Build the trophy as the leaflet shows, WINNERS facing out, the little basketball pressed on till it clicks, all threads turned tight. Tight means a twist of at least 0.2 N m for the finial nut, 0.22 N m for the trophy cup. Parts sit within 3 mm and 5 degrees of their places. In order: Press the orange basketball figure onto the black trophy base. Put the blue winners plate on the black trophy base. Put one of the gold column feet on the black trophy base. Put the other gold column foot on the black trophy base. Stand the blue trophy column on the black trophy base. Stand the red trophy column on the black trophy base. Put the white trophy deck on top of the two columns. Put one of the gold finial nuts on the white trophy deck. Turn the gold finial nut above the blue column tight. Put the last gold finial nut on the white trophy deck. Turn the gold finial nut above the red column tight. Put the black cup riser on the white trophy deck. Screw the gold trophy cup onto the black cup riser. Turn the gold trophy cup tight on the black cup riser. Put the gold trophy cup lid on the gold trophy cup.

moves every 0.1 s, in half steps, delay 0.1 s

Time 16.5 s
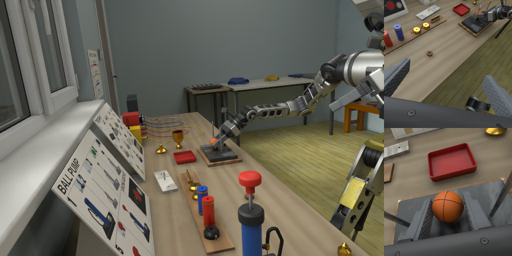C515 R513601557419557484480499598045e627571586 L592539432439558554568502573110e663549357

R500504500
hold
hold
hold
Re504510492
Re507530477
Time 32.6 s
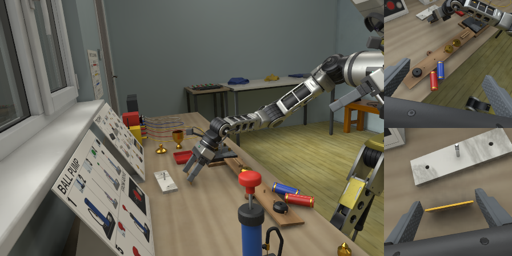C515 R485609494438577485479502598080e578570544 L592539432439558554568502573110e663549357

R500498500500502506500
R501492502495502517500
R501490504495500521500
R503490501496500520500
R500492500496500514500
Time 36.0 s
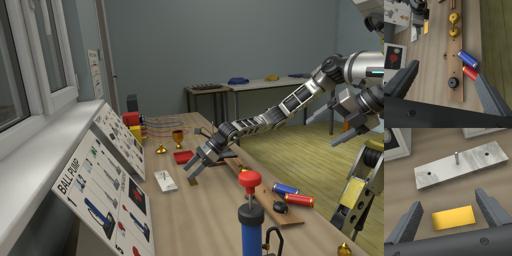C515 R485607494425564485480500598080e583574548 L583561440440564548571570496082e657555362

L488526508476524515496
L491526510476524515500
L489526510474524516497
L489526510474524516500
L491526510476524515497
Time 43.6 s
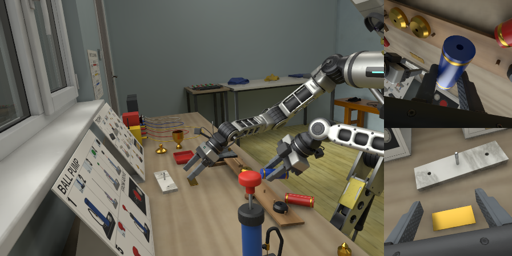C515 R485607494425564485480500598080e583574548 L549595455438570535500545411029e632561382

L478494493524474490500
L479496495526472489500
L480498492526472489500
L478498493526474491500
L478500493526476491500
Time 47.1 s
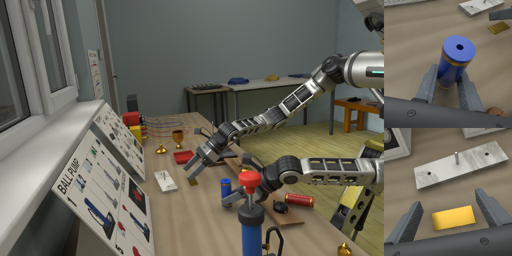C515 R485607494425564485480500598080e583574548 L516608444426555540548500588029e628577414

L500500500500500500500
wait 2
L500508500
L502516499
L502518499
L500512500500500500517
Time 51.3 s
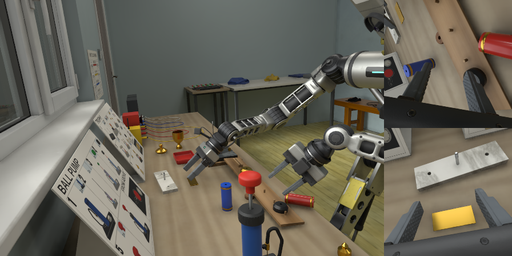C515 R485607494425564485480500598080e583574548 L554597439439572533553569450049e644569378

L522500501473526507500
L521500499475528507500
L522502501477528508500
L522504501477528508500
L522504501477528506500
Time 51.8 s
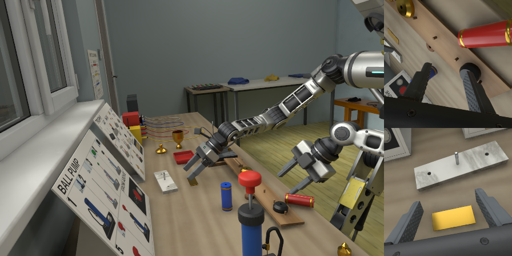C515 R485607494425564485480500598080e583574548 L560597439441574531531557424049e645565373

L522506501477528506500
L521506499477528506500
L522506501477530506500
L522506501477530506500
L521506499477528506500
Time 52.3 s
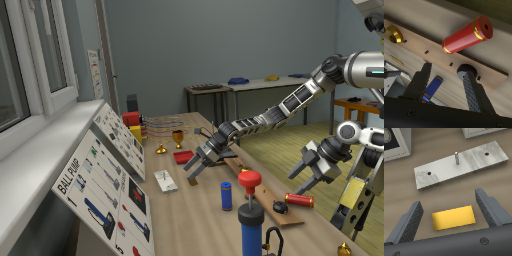C515 R485607494425564485480500598080e583574548 L566598440444577530504539408049e645561370

L521508499477528506500
L522508501477530508500
L522506501477530508500
L522506501477530506500
L521506499479528505500e501494497
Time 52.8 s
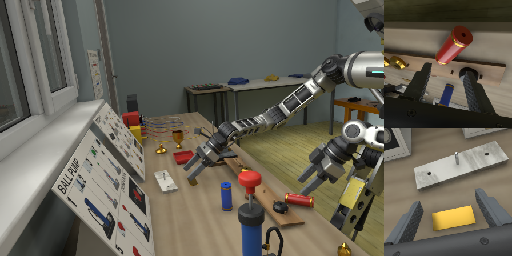C515 R485607494425564485480500598080e583574548 L571600440446580528476518405049e646557368

L519506500480526505500
L517506500482522504500
L509504501489514504500
L504500501494506502500
L502500499
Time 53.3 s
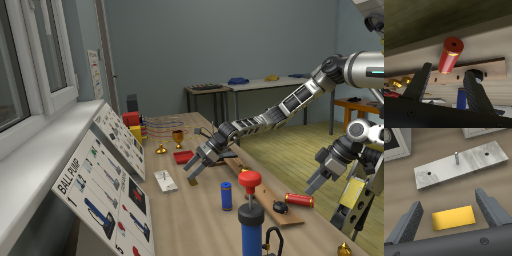C515 R485607494425564485480500598080e583574548 L576601440449582526456501410049e646555367

hold
hold
L492516503
L487532506500500500497
L486538507
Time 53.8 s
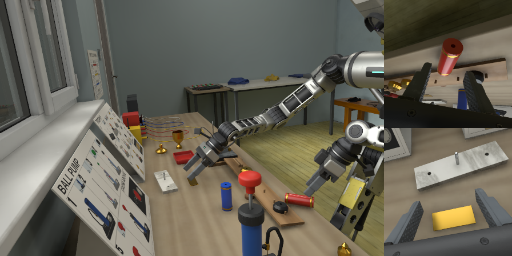C515 R485607494425564485480500598080e583574548 L575603440448582525455500411049e646555367

L484534508
L486530507
L487524506
L489518504
L491516505
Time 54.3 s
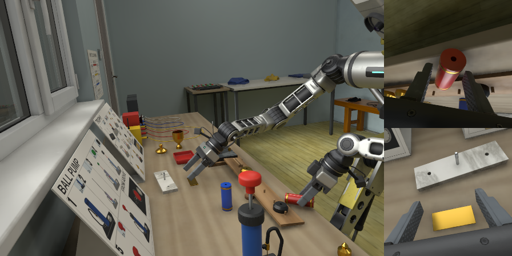C515 R485607494425564485480500598080e583574548 L572611442449582525455499411046e644559371

L495510504
hold
hold
L500500500500500500460
L500500500500500500460
L500500500500500500460
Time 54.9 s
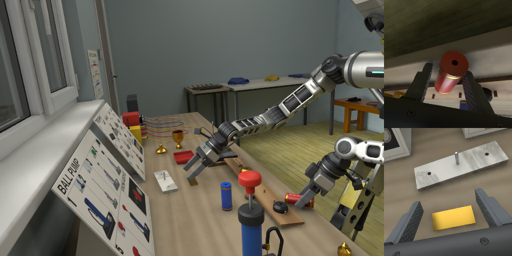C515 R485607494425564485480500598080e583574548 L570614443448582526455500411046e643561372

L500500500500500500490
L499498498500500500490
L499486498500500500490
L500470500
L501454502
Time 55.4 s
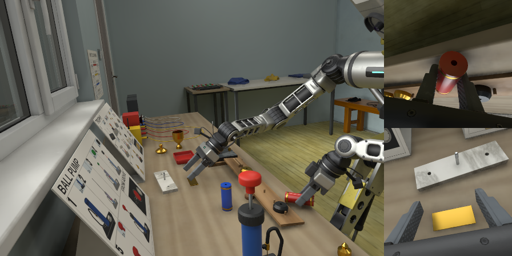C515 R485607494425564485480500598080e583574548 L570612442448582526455499411028e643560371

L498448501
L500454500
L500466500
L500480500
L500490500
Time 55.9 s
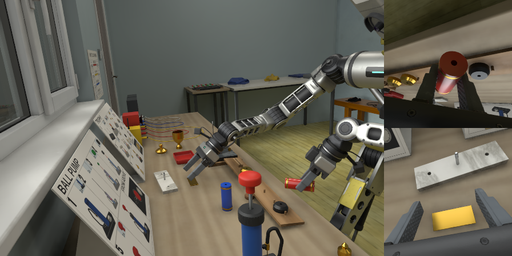C515 R485607494425564485480500598080e583574548 L570600442448582525455499411028e641555370

hold
hold
hold
R516510503501500497500 L497496497509488497500
R527520505501498496500 L494492494519476493500
R527524505501498496500 L491490493523472492500
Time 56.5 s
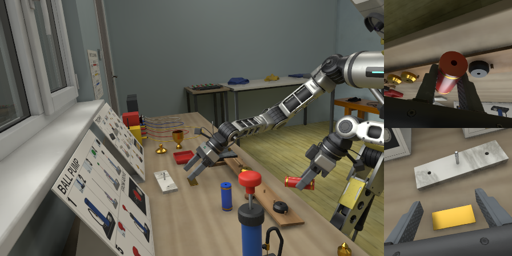C515 R487608494425565485480500598080e583574548 L570599442448582526458502409028e641554370

R518522504501498496500 L491490493523472494500
R511518500 L490490491523472494500
R504516501500500500460 L492490490523472492500
R502510499500500500460 L492488490523472492500
R502508499499500498460 L491490493523472492500
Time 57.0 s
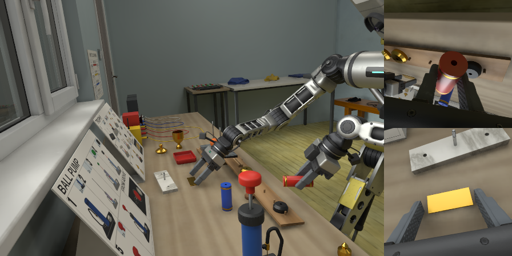C515 R491613495427566484479500598062e586576551 L568597440447579529484525404028e644557369

R500508500501500497460 L491490493523472492500
R501506502 L491490493523472494500
R503494501 L491490493523470494500
R503480501 L491490493523470492500
R503462501 L491488493523472492500
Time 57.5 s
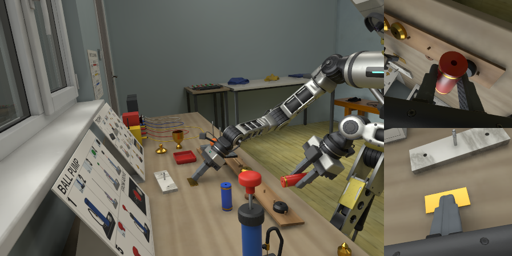C515 R491613495428567484479500598000e586576551 L565594438444577532512545412028e646560369

R507456502 L490488491523474492500
R507462502 L490490491523474492500
R507474502 L491490493525472491500
R504486501 L493490492525472491500
R503492501 L493490492525474491500
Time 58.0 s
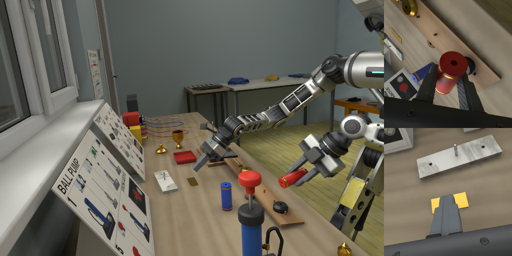C515 R493604496428567484479500598000e585573553 L563591436442574534537561430028e648562370

R500496500 L491490493525476491500
L491490493526474489500
L493490492526474489500
L493488492525474491500
L491488493525474491500
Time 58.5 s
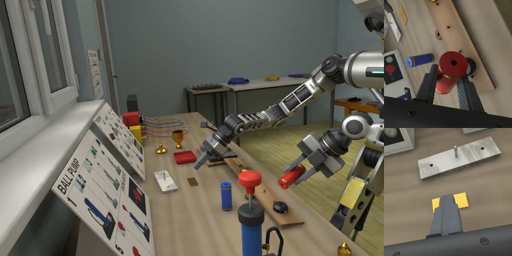C515 R493603496428567484479500598000e585573554 L561589434441572536556569454028e649565370

L491490493526476489500
L490490491526476489500
L491490493525474491500
L491490493525474491500
L493490492525474491500
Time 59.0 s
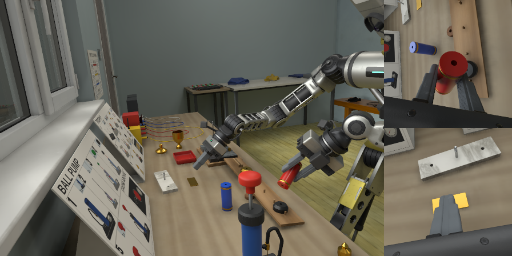C515 R493603496428567484479500598000e585573554 L559586431439569539570570486028e650567372

L492488490526476489500
L491488493526476489500
L491490493526476489500
L491490493526476489500
L493488492528478488500
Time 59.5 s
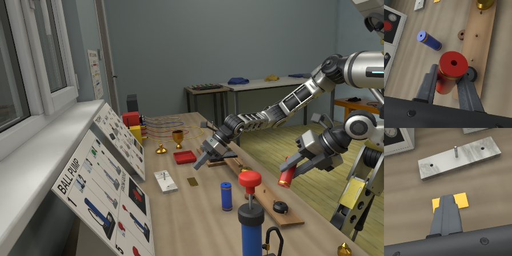C515 R493603496428567484479500598000e585573554 L556583429436566540576560522028e651569373

L493490492528478488500
L490490491528478488500
L491490493528478488500
L491490493528478488500
L493488492526478489500
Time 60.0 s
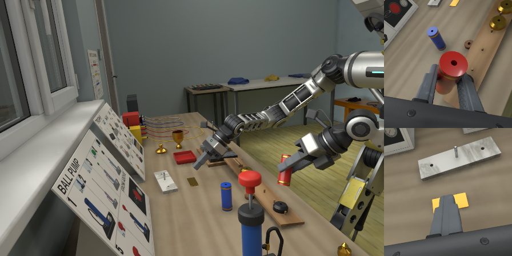C515 R493603496428567484479500598000e585573554 L554580427435562543575542552028e651571375

L493490492525478487500e496512514
L491490493527478486500
L490490491528476488500
L492488490526478489500
L493490492524480490500
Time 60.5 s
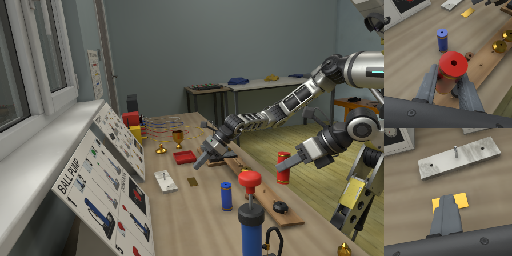C515 R493603496428567484479500598000e585573554 L552577425433559545565517574028e650574378

L494492494520482491500
L495496498513488494500
hold
L499498498502500499500
hold
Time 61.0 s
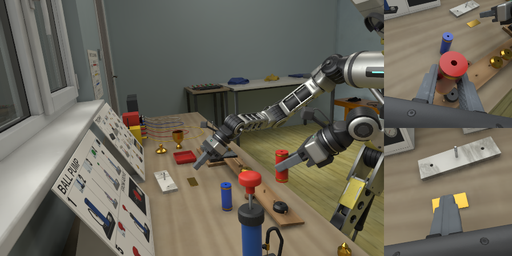C515 R493603496428567484479500598000e585573554 L550575423432558545555501584028e650575380

hold
hold
Re494490508
Re485472518
Re479460524
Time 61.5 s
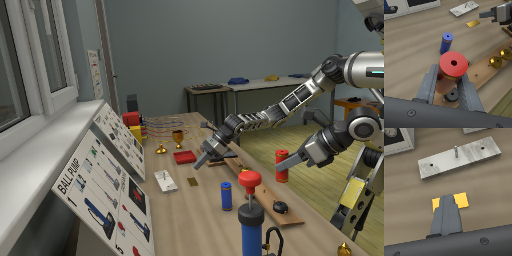C515 R493603496428567484479500598000e584572554 L550575423432557545555500583028e650575379

R500500500e476454523
Re478454521
Re480456515
Re481456513
Re481454511
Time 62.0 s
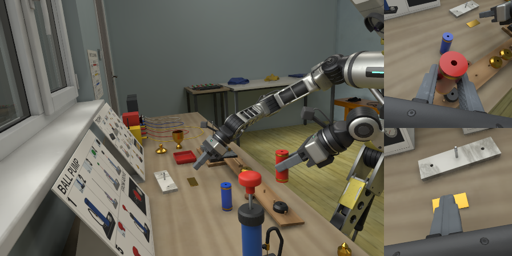C515 R493603496428567484479500598000e579561560 L550575423432557545555500583028e650575379

Re482456508
Re485460505
Re484458501
Re485460501
Re487460500
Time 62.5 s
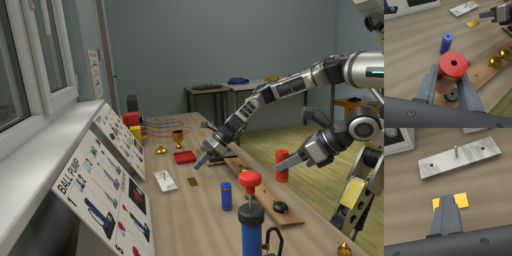C515 R493603496428567484479500598000e574549561 L550575423432557545555500583028e650575379

Re485458495
Re484458491
Re487460492
Re488460491
Re487458486
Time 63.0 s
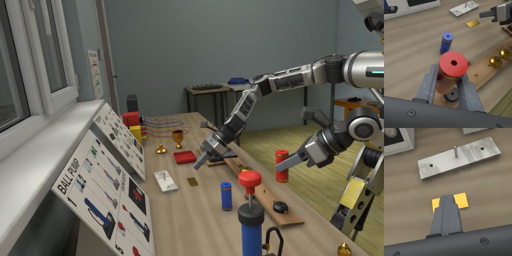C515 R493603496428567484479500598000e570539560 L550575423432557545555500583028e650575379

Re488462485
R500500500500500500500e491468486
Re494476489
hold
hold
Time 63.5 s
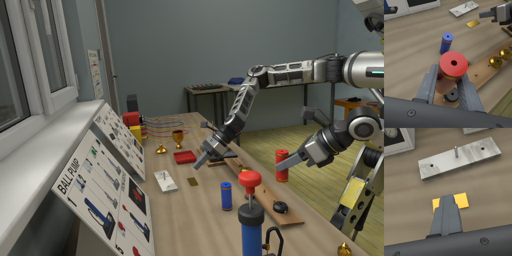C515 R493603496428567484479500598000e567529556 L550575423432557545555500583028e650575379

hold
hold
R498508501500500500540
R496518499500500500540
R496522499500498500540
R496522499500498500540
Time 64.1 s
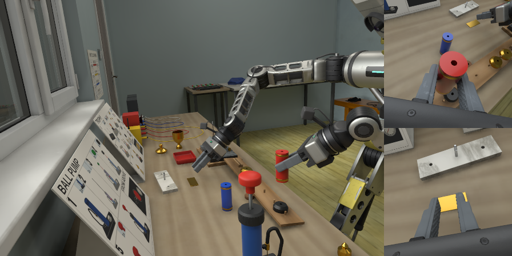C515 R493604496428567484479500598039e567530556 L550575423432557545555500583028e650575380

R493526498500500500534
R492528496
R496526499
R496520499
R497516499
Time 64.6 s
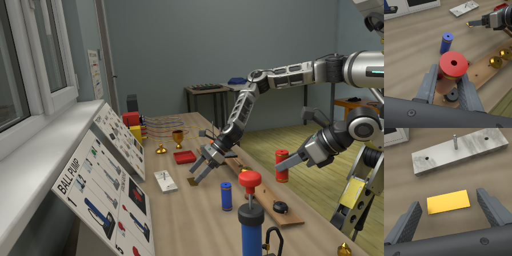C515 R491611495428567484478500598084e566535553 L550575423432557545555500583028e650575380

R500512500
R501510502
R498508501
hold
R500508500
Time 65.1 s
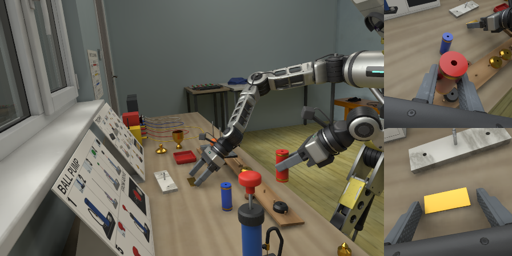C515 R491614495427567484478500598084e566537552 L550575423432557545555500583028e650575380

hold
hold
R501506497
R502502495500500500492
R504502492
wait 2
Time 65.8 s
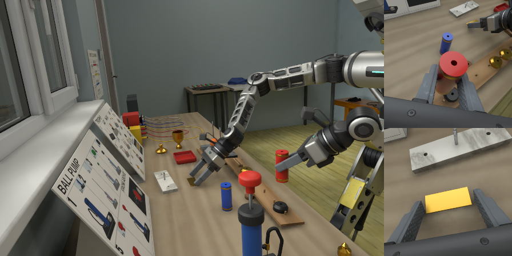C515 R491614495427567484479500598075e566537552 L550575423432557545555500583028e650575380

hold
R501502497499500498495
hold
hold
hold
R500502500500498500496
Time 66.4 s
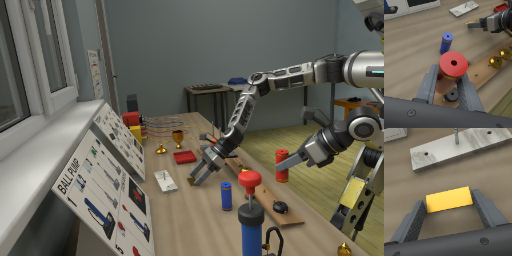C515 R491614494427567484479500598071e566537551 L550575423432557545555500583028e650575380

hold
R500502500
hold
R500498500
R500490500e498488501
R503480501e500482506
R504474501e502482512
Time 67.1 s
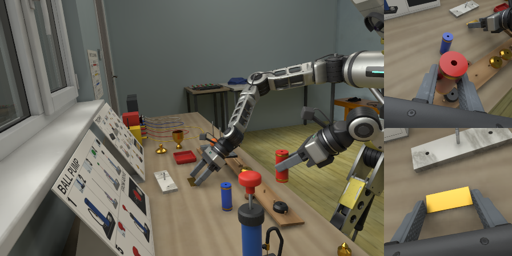C515 R491614494428567483478500597069e566536552 L550575423432557545555500583028e650575380

R507474502e502482512
R508478504
R505480502
R504490501
R502494499
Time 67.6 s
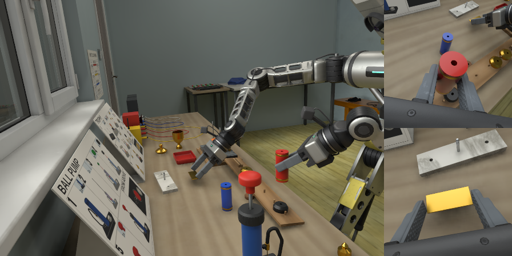C515 R493607495428567483478500597069e567532555 L550575423432557545555500583028e650575379

hold
hold
hold
R510492511504502486500
R522486522507502472500
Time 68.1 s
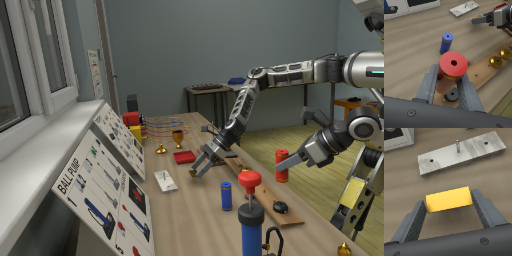C515 R494606495428568484478500598069e567531555 L550575423432557545555500583028e650575380

R528480524509500465500
R530482526510500463500
R530480526510502461500
R530480526510502461500
R530478526508502463500
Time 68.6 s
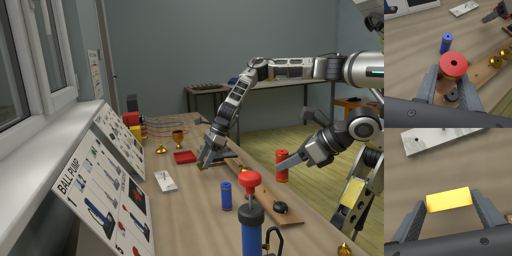C515 R501601502454589491479499598069e567522557 L550575423432557545555500583028e650575380

R532478525508500463500
R532476525510500463500
R532476525510502463500
R533480522510502461500
R534486520510500461500
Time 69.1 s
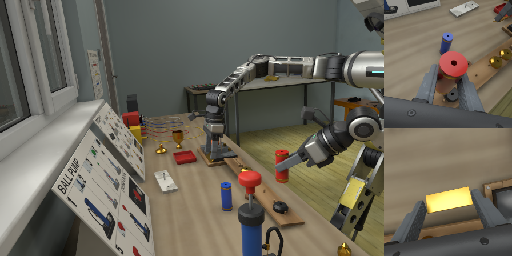C515 R510595508487599499480499598069e567518556 L550575423432557545555500583028e650575380

R538494517510500463500
R539502516509502465500
R541508513508502463500
R540512511510502463500
R541512509510502463500
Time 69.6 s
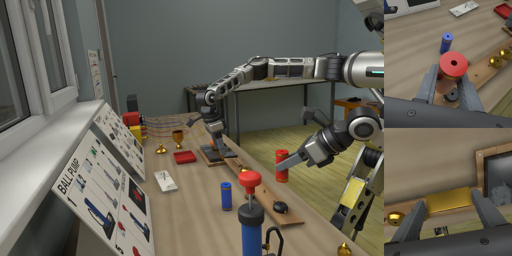C515 R520594512522597506480498598069e565520550 L550575423432557545555500583028e650575380

R543512508510500463500
R541512509510500463500
R539512510511502464500
R537510508508502468500
R532508508507500472500
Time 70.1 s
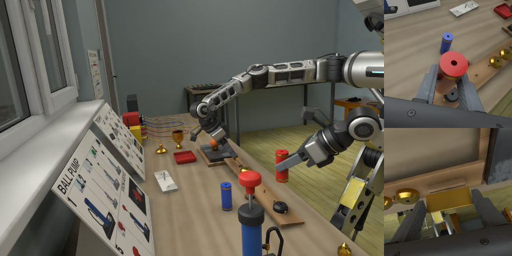C515 R531598515554583514480496598069e562527539 L550575423432557545555500583028e650575380

R518504504504500482500
R507502502
R503500501501500497500
hold
hold
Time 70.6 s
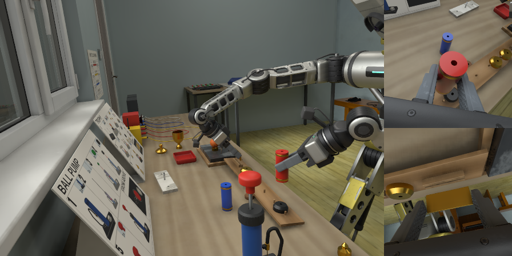C515 R535598515563576516480496598069e562532535 L550575423432557545555500583028e650575380

hold
R500508500500500506500
R499516498498500511500
R500516500
R500512500499500503500
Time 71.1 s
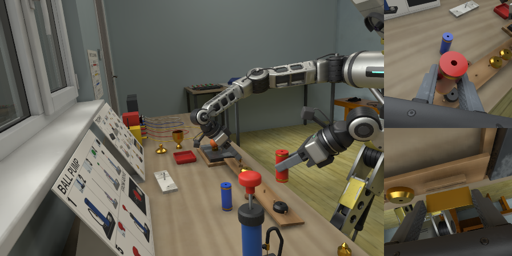C515 R535600515560578516480496598069e562531537 L550575423432557545555500583028e650575380

R500510500
R499508498
R497508499
R498510501
R498512501
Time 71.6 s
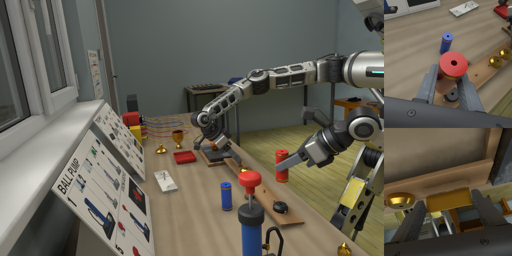C515 R535603515559579515480496598069e562533537 L550575423432557545555500583028e650575380

R500512500
R500508500
hold
hold
R500500500501500502515
R500500500499500504500e498488507
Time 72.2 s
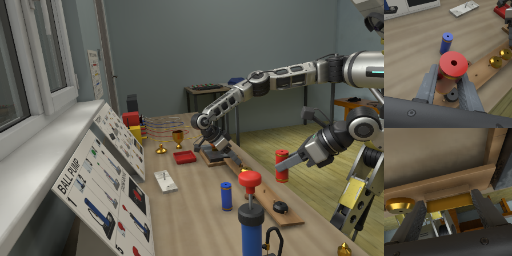C515 R535605515559579515480496598069e562534536 L550575423432557545555500583028e650575380

R503500501496500514500e501468534
R505498502495500527500
R507496502491498535500
R507494502492498537500
R506496500491500535500
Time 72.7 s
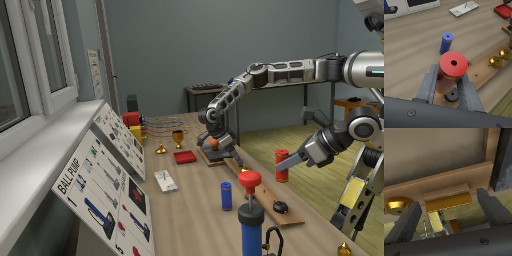C515 R535605516544589513480496598084e564525547 L550575423432557545555500583028e650575380

R504498499491498535500
R502500499492498537500
R500500500492498537500
R500500500491498535500
R498500501491498535500e530508551
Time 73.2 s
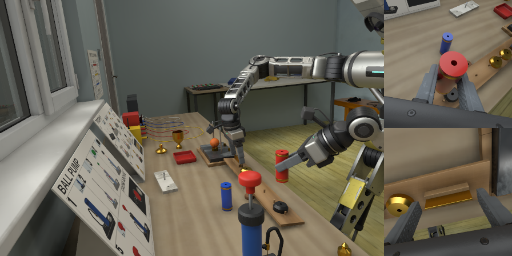C515 R536604516511599506480496598084e571519564 L550575423432557545555500583028e650575380

R497500499491500535500
R497500499492500537500
R496498499492498537500
R498500501494498536500
R497502499493498534500
